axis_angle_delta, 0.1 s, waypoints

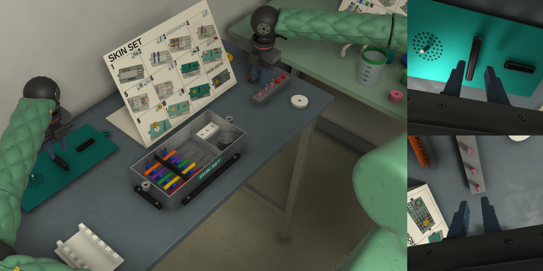R 813 -378 102, 0 0 -100, -98 -19 0, 20. L 939 256 65, 0 0 -100, 18 -98 0, 32. Camera -65 519 1099, 56 -43 -71, -60 -80 1

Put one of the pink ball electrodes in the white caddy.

right position: 0.1 -0.8 -2.2; rotation: -0.95 -0.24 -0.21 0.2
left position: 0.0 0.0 0.0; rotation: -0.73 0.60 -0.33 0.1
